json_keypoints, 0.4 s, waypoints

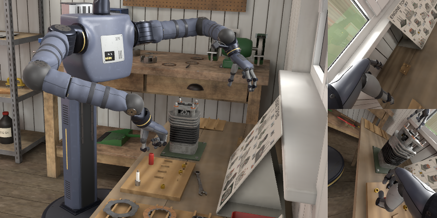R 496 -158 35, 0 0 -100, 12 99 0, 12, tips 17 28 107, 17 65 108, 7 44 74, -10 40 66, -22 39 59. L 555 331 208, -1 0 -100, -100 4 1, 94, tips 15 8 124, 24 -101 125, 6 -101 125, -10 -41 66, -21 -39 60. Base. Camera 1395 -1182 608, -61 74 -29, 76 65 4
{"right": {"points": [496.1, -157.8, 155.0, 494.5, -173.6, 35.0, 498.2, -141.9, 35.0], "thumb": [17.5, 27.8, 106.5], "index": [17.4, 65.5, 107.9], "middle": [6.6, 44.0, 74.3], "ring": [-10.1, 40.0, 65.9], "little": [-21.6, 38.6, 59.2]}, "left": {"points": [555.9, 331.4, 327.5, 498.2, 333.3, 208.0, 612.0, 328.8, 207.1], "thumb": [15.2, 7.6, 124.4], "index": [24.2, -101.1, 125.3], "middle": [6.4, -101.5, 125.3], "ring": [-10.2, -40.7, 66.4], "little": [-21.3, -39.4, 59.6]}, "base": [0.0, 0.0, 0.000]}

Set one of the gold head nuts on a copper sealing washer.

{"right": {"points": [496.8, -160.6, 116.3, 494.8, -176.2, -3.7, 499.1, -144.7, -3.7], "thumb": [17.5, 28.0, 106.5], "index": [17.1, 65.5, 107.8], "middle": [6.6, 43.7, 73.7], "ring": [-10.1, 40.0, 66.1], "little": [-21.3, 38.6, 59.2]}, "left": {"points": [555.7, 331.8, 327.6, 497.9, 333.7, 208.0, 611.8, 329.1, 207.2], "thumb": [15.3, 7.1, 124.4], "index": [24.1, -100.8, 125.2], "middle": [6.4, -100.8, 125.3], "little": [-20.8, -39.1, 59.3]}}
